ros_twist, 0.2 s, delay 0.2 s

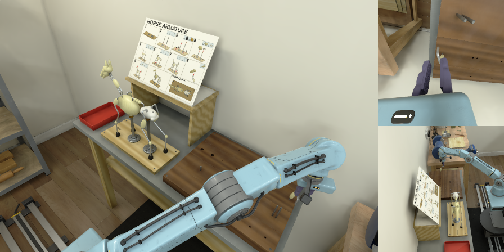R 666 -329 101, 1 0 -100, -37 93 0, 20. Base. Camera 65 -284 714, 64 46 -61, 62 -78 6

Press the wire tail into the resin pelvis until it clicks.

twist: {linear: {x: -0.004, y: -0.004, z: -0.046}, angular: {x: 0.03, y: -0.03, z: 0.00}}
gripper: {position: 0.016}
cmd_vel: {linear: {x: 0.000, y: 0.000}, angular: {z: 0.00}}
